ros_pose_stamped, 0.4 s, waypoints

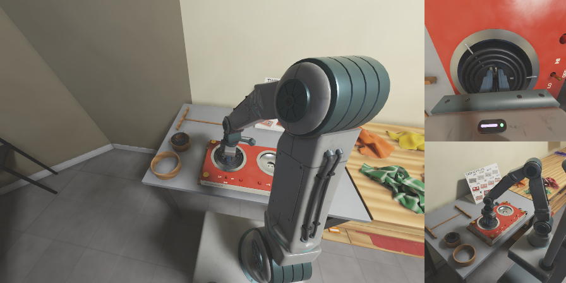R 418 153 50, 0 1 -100, -100 -1 0, 12. Base. Camera 1 164 634, 65 11 -75, 17 -99 0
pose: {position: {x: 0.4183, y: 0.1533, z: 0.0504}, orientation: {x: -0.710, y: 0.704, z: 0.001, w: 0.003}}
gripper: {position: 0.0125}
base: {forward: 0.0000, left: 0.0000, turn_left: 0.000}

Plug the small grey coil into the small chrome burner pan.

pose: {position: {x: 0.4201, y: 0.1576, z: 0.1064}, orientation: {x: -0.710, y: 0.704, z: 0.002, w: 0.002}}
